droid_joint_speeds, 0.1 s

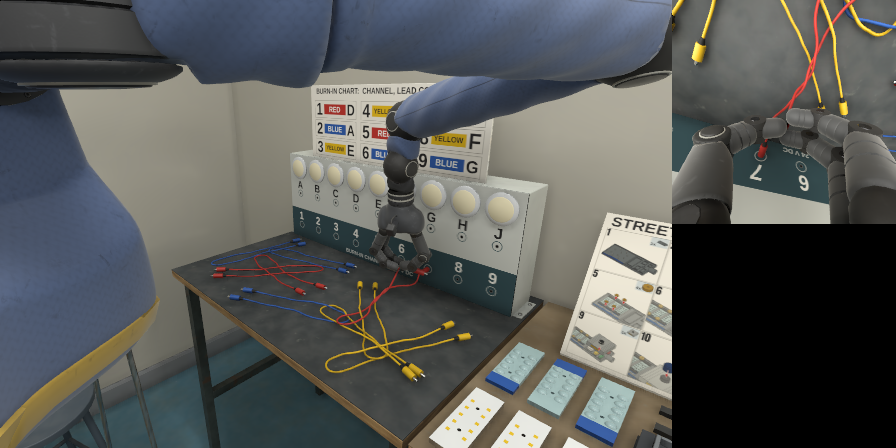R joints 90 53 -108 106 -70 -11 62, 740 -362 87, 12 -2 -99, 17 98 0, 0, tips 0 -8 159, 15 12 157, -15 5 161. Torso joints 778. Base. Camera -148 -495 511, 89 30 -33, 32 -95 -1

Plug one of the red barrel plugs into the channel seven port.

[-0.01, -0.37, -0.03, -0.40, 0.12, 0.15, -0.56, 1.00, 0.000, -0.016, 0.010, 0.000, 0.010, 0.003, 0.000, 0.011, 0.005, -0.005, 0.000, 0.000, 0.00]
